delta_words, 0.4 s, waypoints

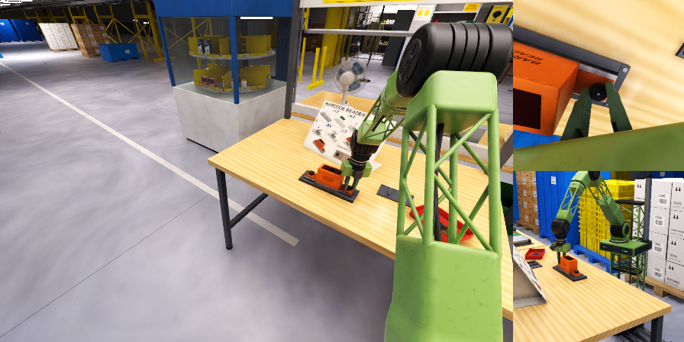R 421 633 748, 0 100 0, 100 0 -9, 25. Base. Camera 666, 0 58 82, 100 0 0

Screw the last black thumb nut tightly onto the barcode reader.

R cw 37 close 25 B500500500
